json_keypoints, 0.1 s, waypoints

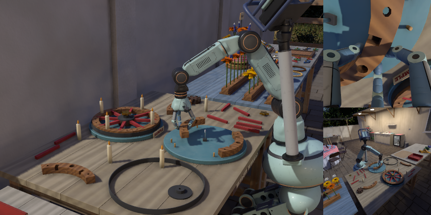R 396 264 84, -7 -1 -100, 98 19 -7, 33, tips 0 -33 147, 17 11 144, -17 12 145. Base. Camera -268 1702 753, 45 -83 -34, -88 -48 1
{"arm": {"points": [403.9, 264.9, 203.8, 369.8, 258.8, 85.9, 422.0, 269.2, 82.3], "thumb": [0.0, -33.1, 147.4], "index": [17.2, 11.3, 144.2], "middle": [-16.8, 11.5, 144.8]}, "base": [0.0, 0.0, 0.000]}

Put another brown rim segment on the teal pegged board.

{"arm": {"points": [439.3, 271.4, 200.4, 412.0, 266.6, 82.0, 450.3, 274.3, 79.4], "thumb": [0.0, -12.3, 139.4], "index": [17.9, -1.6, 141.9], "middle": [-15.7, -2.5, 141.5]}, "base": [-0.2, 0.2, 0.001]}
